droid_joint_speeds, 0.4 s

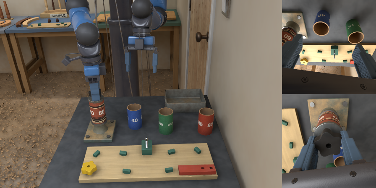R joints -19 37 54 0 -92 -80, 614 -29 176, 0 0 -100, -99 -17 0, 44. L joints -10 8 107 0 -101 0, 519 137 231, 25 -4 -97, 18 98 0, 94. Torso joints 832. Base. Camera 1460 193 640, -87 -6 -48, -4 100 -4

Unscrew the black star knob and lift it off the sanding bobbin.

[0.00, 0.02, -0.03, 0.00, 0.01, -1.94, 0.66, 0.00, 0.00, -0.01, 0.00, 0.00, 0.00, 0.00, 0.000, 0.000, 0.000, 0.000]
